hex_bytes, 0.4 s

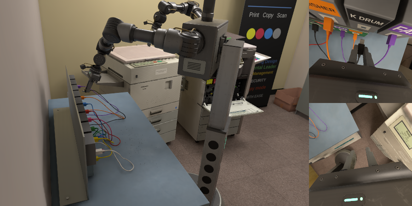R -17 401 1883, -34 94 -4, -11 0 99, 32. L -379 604 1421, -37 92 -15, -37 0 93, 17. Base. Camera 789, 3 43 90, 100 -6 0

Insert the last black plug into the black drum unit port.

800800800800800800B6383280B83F800800800FFF800800800
